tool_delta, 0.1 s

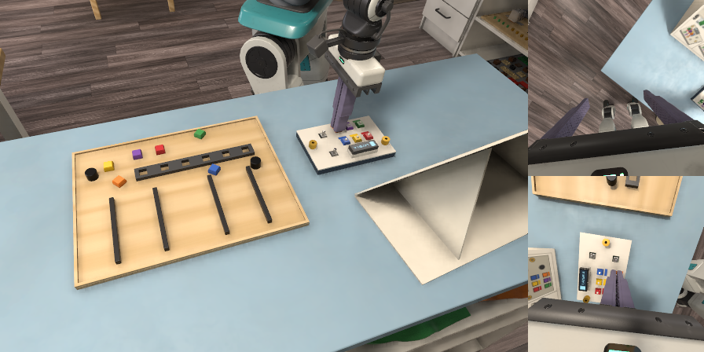R 169 515 588, 0 100 0, -32 0 95, 3. L 520 319 902, 0 100 0, -41 0 -91, 128. Base. Camera 552, 2 76 65, 100 -3 0

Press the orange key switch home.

R500500498500500500497 L500500500 B500500500
